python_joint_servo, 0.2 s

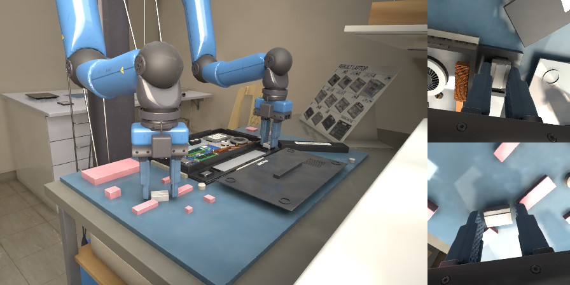R joints 7 10 92 0 -102 28, 495 -265 30, 0 0 -100, 57 82 0, 42. L joints -10 9 95 0 -104 -79, 486 142 41, 0 0 -100, 100 2 0, 21. Torso joints 751. Base. Camera 879 -573 277, -62 73 -30, 75 66 5
right.servo_j([0.118, 0.174, 1.606, 0.000, -1.781, 0.485])
right.gripper.move(0.042)
left.servo_j([-0.179, 0.161, 1.656, -0.002, -1.812, -1.375])
left.gripper.move(0.021)
torso.move(0.751)
base.move(0.000, 0.000, 0.000)

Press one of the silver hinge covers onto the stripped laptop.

right.servo_j([0.117, 0.178, 1.600, 0.000, -1.779, 0.486])
left.servo_j([-0.178, 0.163, 1.628, -0.001, -1.788, -1.376])
left.gripper.move(0.000)
